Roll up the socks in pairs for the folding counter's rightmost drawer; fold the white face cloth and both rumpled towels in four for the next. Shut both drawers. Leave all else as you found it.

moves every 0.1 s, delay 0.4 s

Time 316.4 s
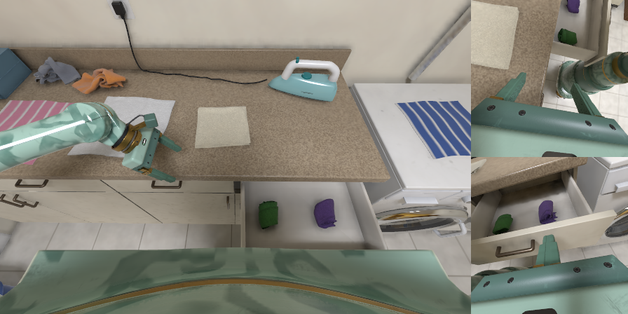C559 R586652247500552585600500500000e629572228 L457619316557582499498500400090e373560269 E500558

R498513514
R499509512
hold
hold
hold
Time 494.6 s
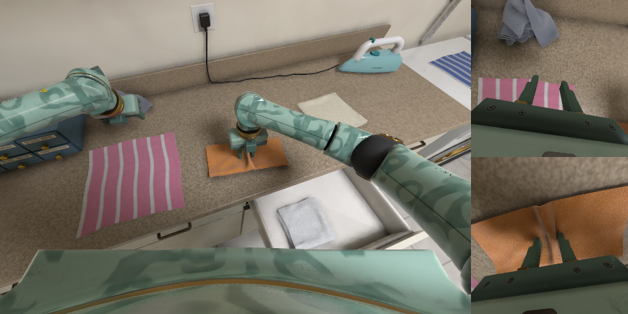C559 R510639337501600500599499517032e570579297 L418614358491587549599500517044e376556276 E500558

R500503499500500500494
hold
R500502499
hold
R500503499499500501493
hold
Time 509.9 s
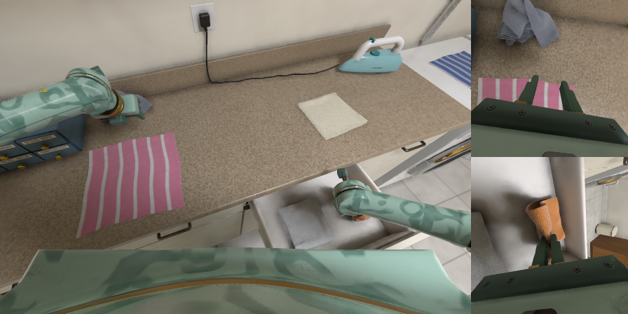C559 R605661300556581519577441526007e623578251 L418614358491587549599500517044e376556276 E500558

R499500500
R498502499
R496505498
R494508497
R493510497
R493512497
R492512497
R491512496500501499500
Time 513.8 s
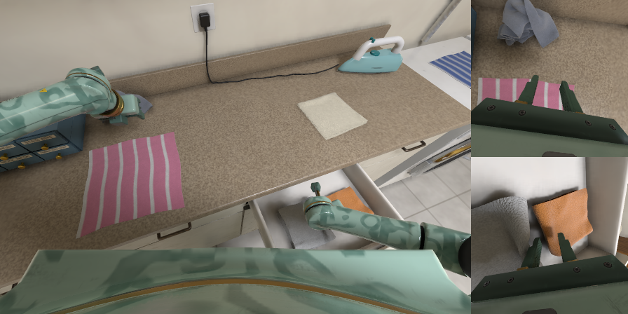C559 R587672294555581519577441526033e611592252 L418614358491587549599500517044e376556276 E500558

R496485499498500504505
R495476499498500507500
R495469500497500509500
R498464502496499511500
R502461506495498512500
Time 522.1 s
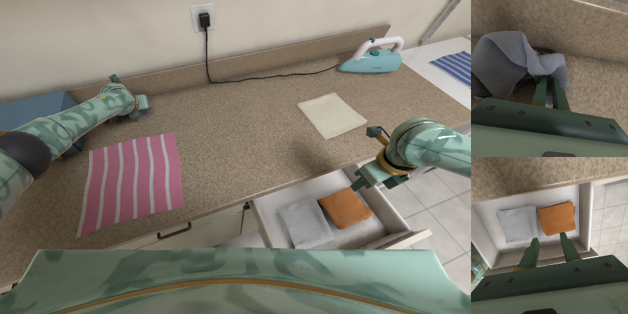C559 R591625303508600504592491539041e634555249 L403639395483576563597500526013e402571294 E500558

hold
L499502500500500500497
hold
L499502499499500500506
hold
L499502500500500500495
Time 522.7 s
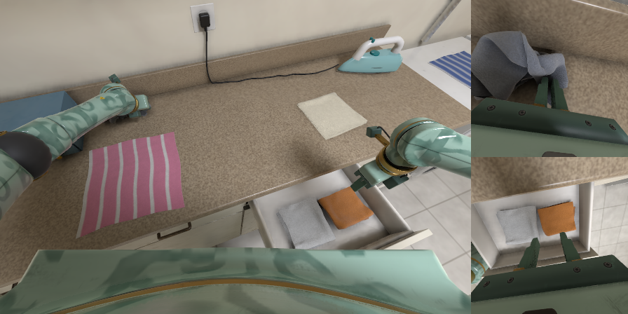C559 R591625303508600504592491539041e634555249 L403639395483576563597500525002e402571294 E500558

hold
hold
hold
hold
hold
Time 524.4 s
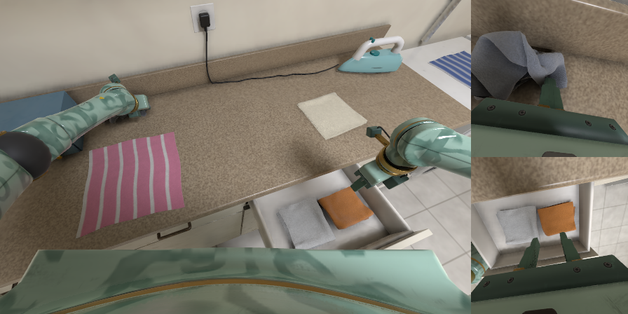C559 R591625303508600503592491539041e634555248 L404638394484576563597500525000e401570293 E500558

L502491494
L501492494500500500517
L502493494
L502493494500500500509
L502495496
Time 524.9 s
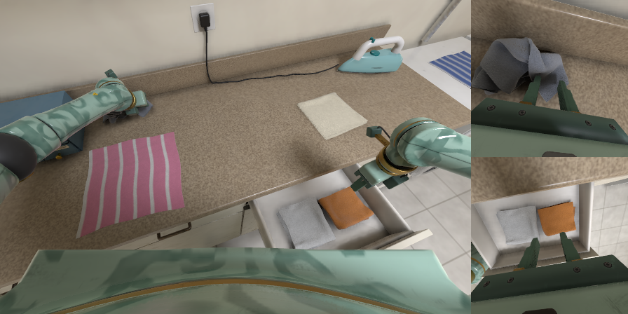C559 R591625303508600503592491539041e634555248 L404633392483577562597500526040e396568290 E500558

L501496497
hold
hold
hold
L500501500
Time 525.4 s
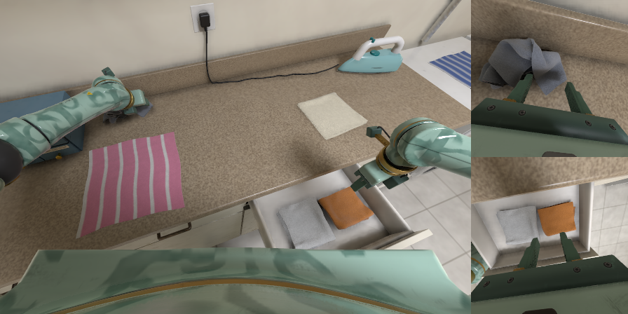C559 R591625303508600503592491539041e634555248 L405630389483577562597500526066e393568289 E500558

L500504501
L500507502
L500510502500500500503
L501511502
L501512502
L500512502
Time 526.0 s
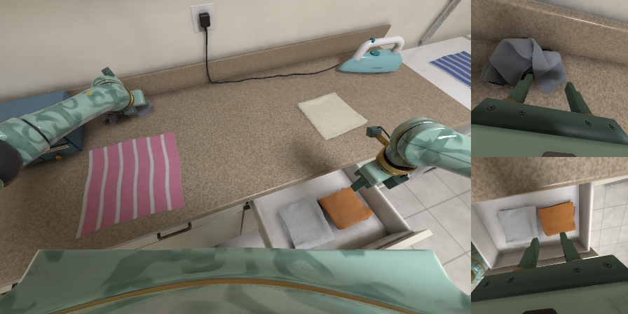C559 R591625303508600503592491539041e634555248 L405630390483577562597500526066e394568289 E500558

L501511502
L500508502
L500505502
hold
hold
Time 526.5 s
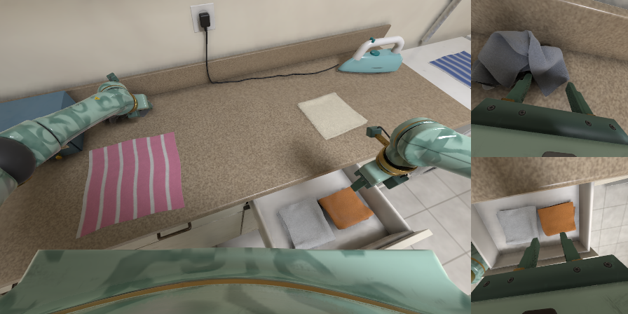C559 R591625303508600503592491539041e634555248 L405637391483577562597500526069e398571291 E500558

L500500499
hold
hold
hold
L500500500
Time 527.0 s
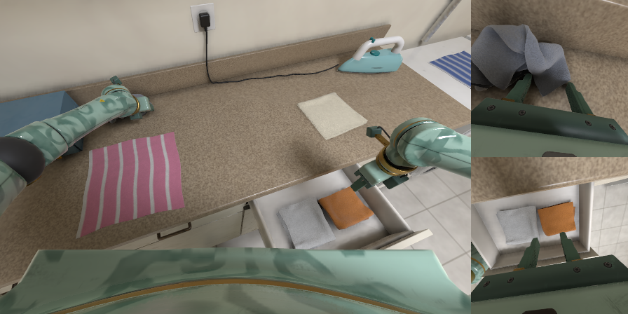C559 R591625303508600503592491539041e634555248 L405638392483577562597500526069e400571291 E500558

L500501500
L500501500500500499494
hold
L499500499500500500500
L500501499
L500501500
L500501500
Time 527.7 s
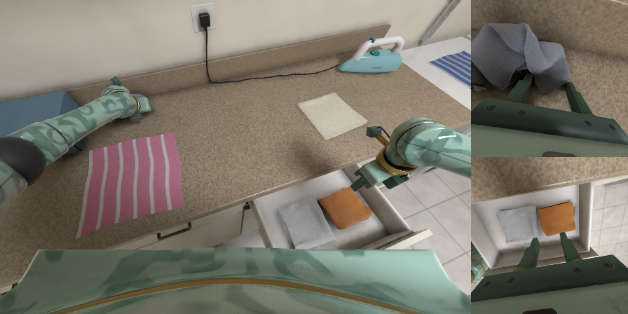C559 R591625303508600503592491539041e634555248 L406639392484577562597500526063e400572291 E500558

L500501500
hold
hold
L500502500
hold
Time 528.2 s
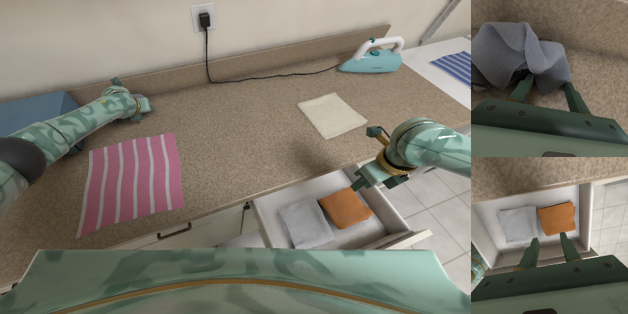C559 R591625303508600504592491539041e634555249 L405640392483577562597500526063e400572291 E500558

L500501500
hold
hold
hold
hold
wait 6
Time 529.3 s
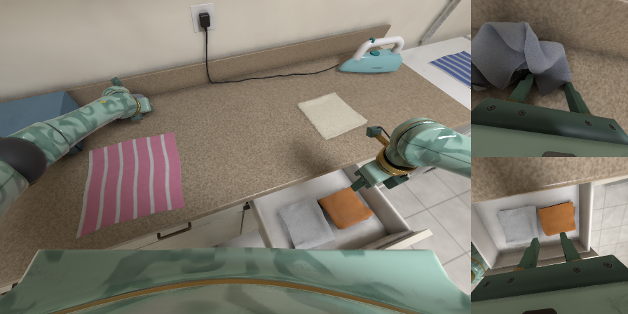C559 R591625303508600504592491539041e634555249 L405640392483577562597500526063e400572291 E500558

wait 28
L500501500500500500490
L500501500500500500490
hold
hold
L499501500500500500490
L499501500500500500490
L500501500500500499494
hold
L500502500
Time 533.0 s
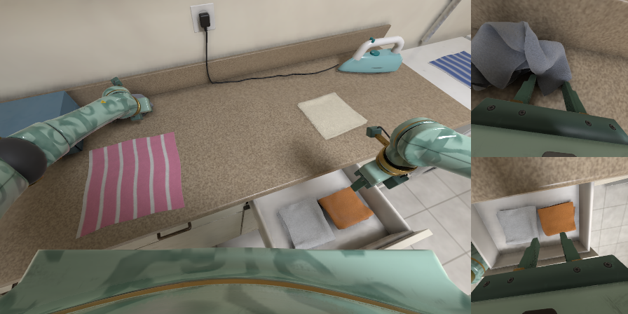C559 R591625303508600504592491539041e634555249 L405640392483577562597500526043e400572291 E500558

hold
L500501500499500500490
L500501500499500500490
L502501500500500500494
hold
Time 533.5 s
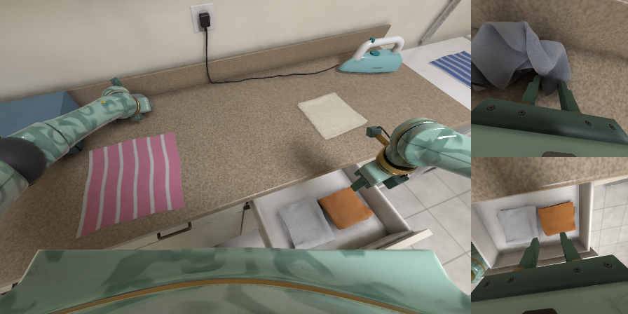C559 R591625303508600504592491539041e634555249 L405639392484577562597500526037e400572291 E500558

hold
hold
L501501500500501499492
hold
L501500500500500500494
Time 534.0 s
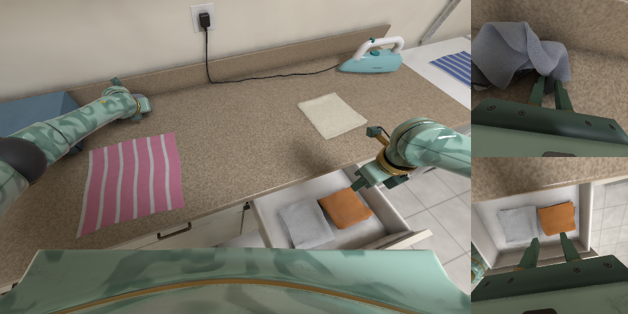C559 R591625303508600504592491539041e634555249 L405640391483577562596500526021e400572291 E500558

hold
L501501500
hold
hold
hold
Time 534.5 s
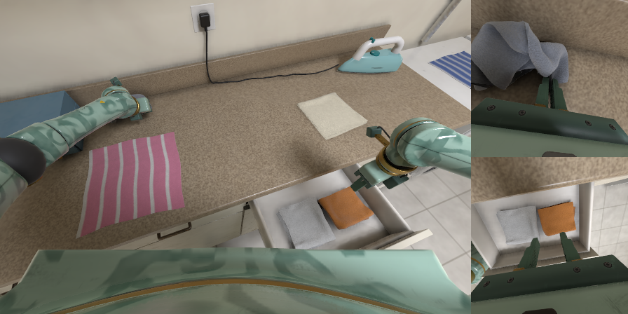C559 R591625303508600503592491539041e634555248 L405639391483577562597500526006e400572291 E500558

hold
hold
hold
hold
hold
hold
hold
hold
hold
hold
hold
hold
hold
L500500500
hold
L500501500
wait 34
L502495500
L503489500500501500500
L504480499
L505475498500501500500
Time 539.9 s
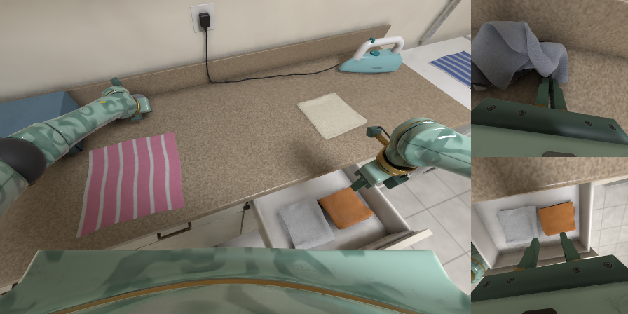C559 R591625303508600504592491539041e634555249 L405640391483577562597500526006e400572291 E500558

L509472498500502500500
L513472498500503500500
L516472498
L518472498501502500500
L520474497501503500500
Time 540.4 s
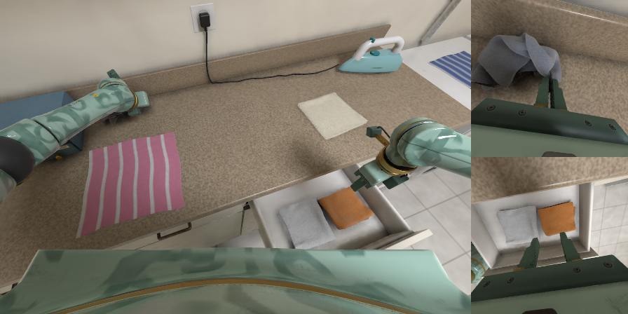C559 R591625303508600503592491539041e634555248 L408630391485577562597500524006e396569290 E500558

L520474497501503500500
L521474498501503500500e498490504
L521474498501503500500
L521475497501503500500
L521474497501503500500
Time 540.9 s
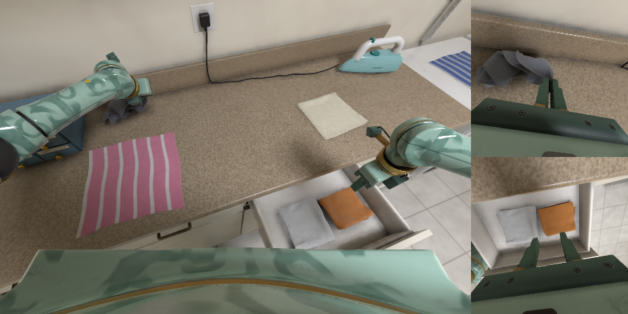C559 R591625303508600503592491539041e634555248 L418616389487576564598500519006e393565290 E500558

L522474497501503500500
L522476497500503500500
L523477496500503500500
L524477495501503500500
L524478495
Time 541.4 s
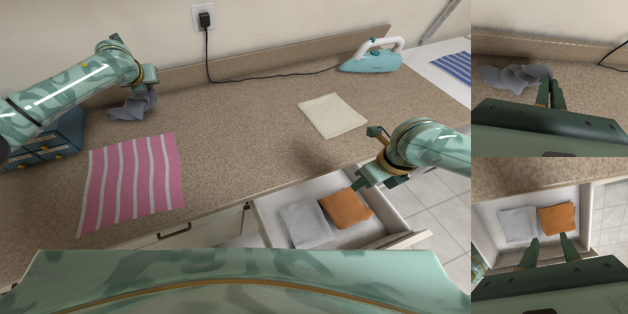C559 R591625303508600503592491539041e634555248 L429602388491574566599500514006e393560292 E500558

L525478495500502500500
L525478495500503500500
L525478494501503500500
L524478495501503500500e508489508
L524478495501503500500
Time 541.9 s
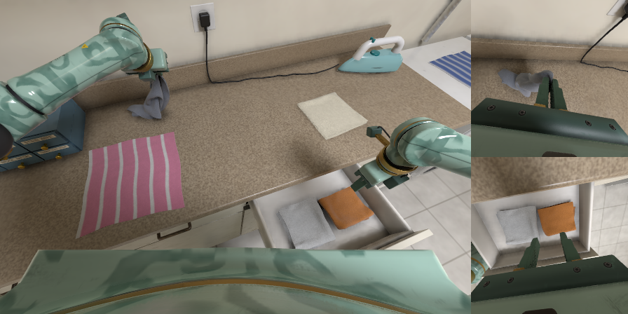C559 R591625303508600503592491539041e634555248 L441590386494574567600500510006e396557296 E500558

L525478495501503500500
L525479494500503500500
L525478494500503500500
L524477494501502500500
L524478493501502500500
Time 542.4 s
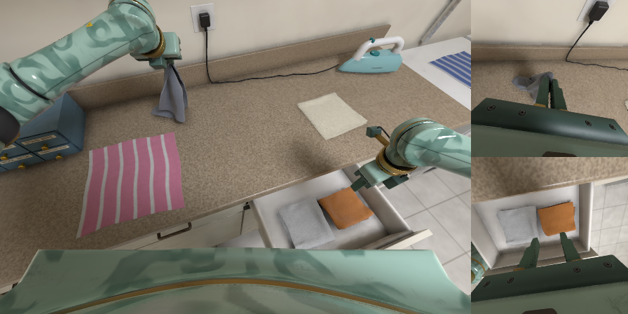C559 R591626303508600503592491539041e634555248 L454579383497573569600500504006e401553300 E500558

L524479492501503500500
L523480489
L522479486500502500500
L521480484500502500500
L521480484
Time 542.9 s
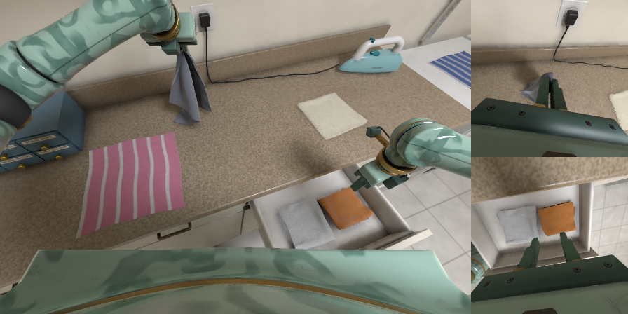C559 R591626303508600503592491539041e634555248 L467568380500572569600500500006e408548304 E500558

L521481484500502500500
L522480484
L521480483501502500500
L521480483
L521481484500502500500
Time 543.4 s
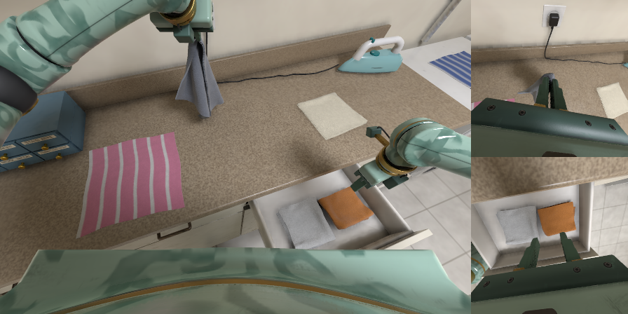C559 R591626303508600503592491539041e634555248 L478558372502572570600500497006e414542307 E500558

L522481484
L521481483500502500500
L521480483
R500499499 L520481484500502500500
L518483486
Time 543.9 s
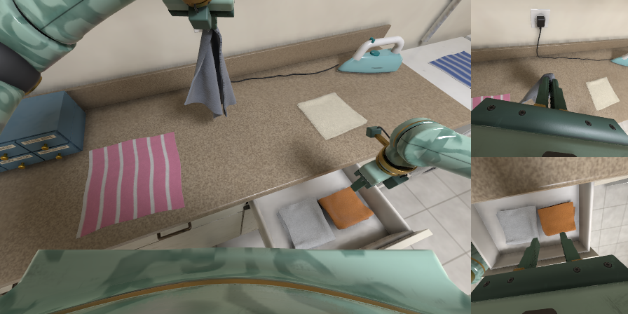C559 R591626303508600503592491539041e634555248 L489548364505571570600500494006e421534310 E500558

L514487489500501500500
L510491492
L504495496
hold
L500499499
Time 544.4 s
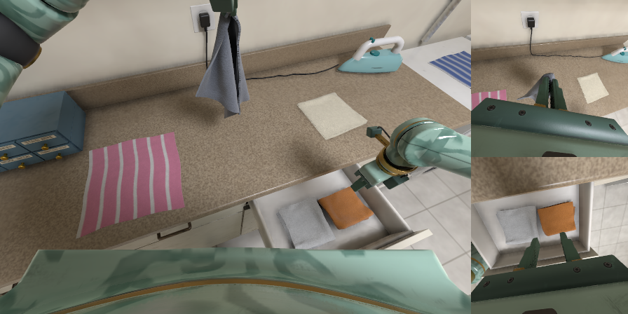C559 R591625303508600503592491539041e634555248 L499539356506571570600500491006e428525310 E500558

hold
hold
hold
hold
hold
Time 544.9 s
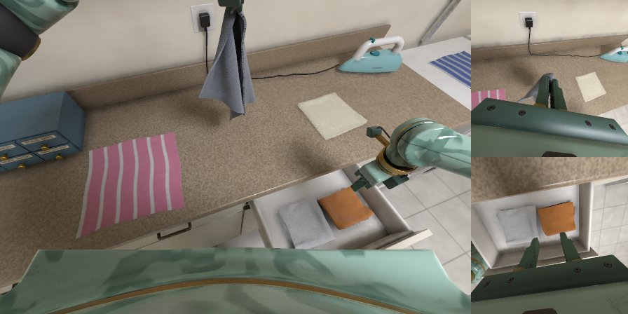C559 R591625303508600503592491539041e634555248 L500538355506571570600500491006e429523310 E500558

hold
hold
hold
hold
hold
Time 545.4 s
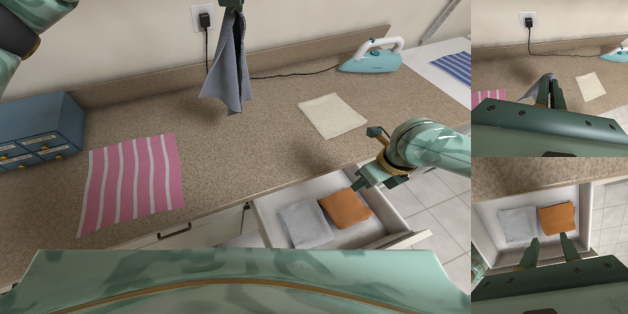C559 R591625303508600503592491539041e634555248 L500538355506571570600500491006e429523310 E500558

hold
hold
hold
hold
hold
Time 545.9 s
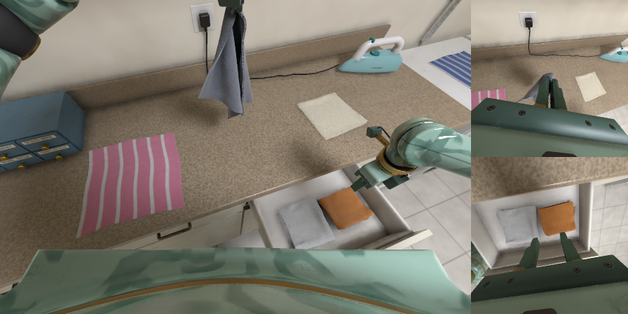C559 R591625303508600503592491539041e634555248 L500538355506571570600500491006e429523310 E500558

hold
hold
hold
hold
hold
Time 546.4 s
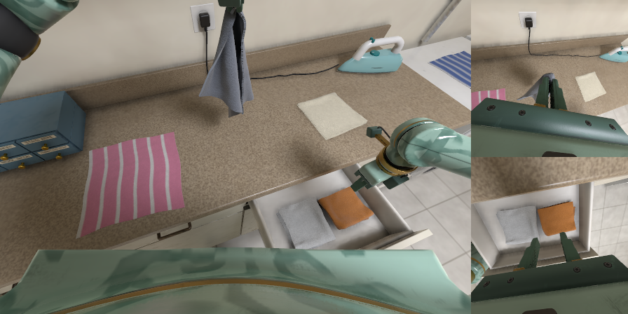C559 R591625303508600503592491539041e634555248 L500538355506571570600500491006e429523310 E500558

hold
hold
hold
hold
hold
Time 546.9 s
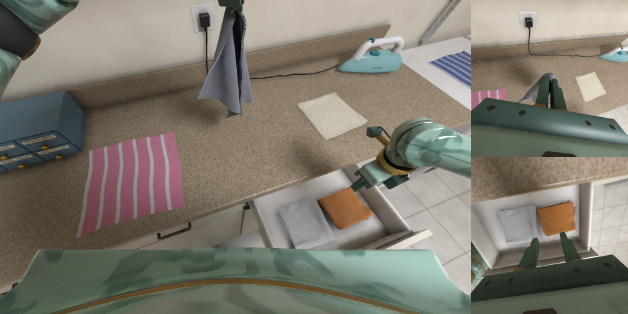C559 R591625303508600503592491539041e634555248 L500538355506571570600500491006e429523310 E500558

hold
hold
hold
hold
hold
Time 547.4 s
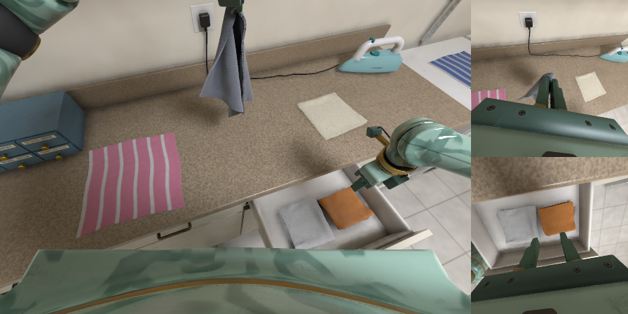C559 R591625303508600503592491539041e634555248 L500538355506571570600500491006e429523310 E500558

hold
hold
hold
hold
hold
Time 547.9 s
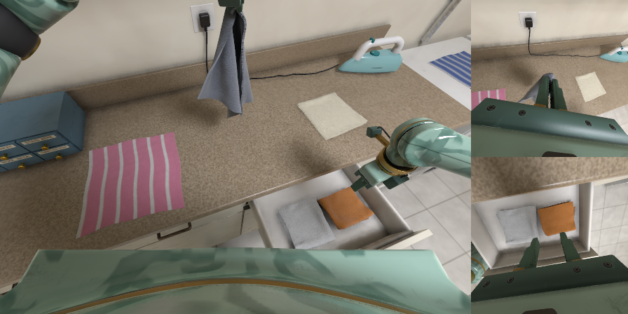C559 R591625303508600503592491539041e634555248 L500538355506571570600500491006e429523310 E500558

hold
hold
hold
hold
hold
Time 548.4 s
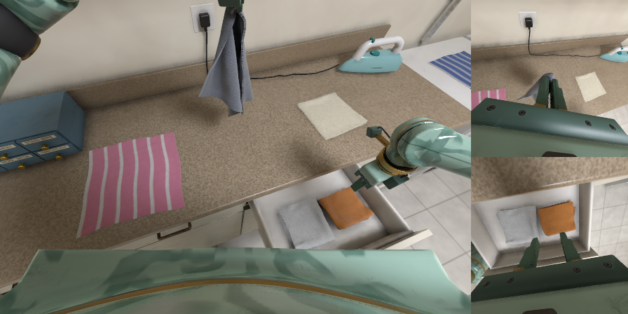C559 R591625303508600503592491539041e634555248 L500538355506571570600500491006e429523310 E500558

hold
hold
hold
hold
hold
